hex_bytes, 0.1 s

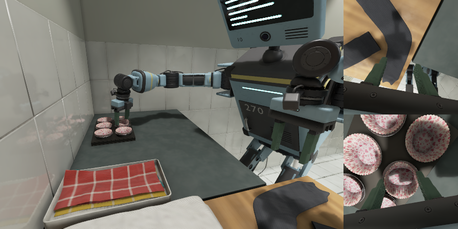R -257 302 813, -12 99 6, 43 0 90, 62. L 286 195 344, 0 100 0, -43 0 90, 55. Base. Camera 357, 1 30 95, 100 -3 0

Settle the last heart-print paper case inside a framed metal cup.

8008008008008008005F680080080080080080080A800800800
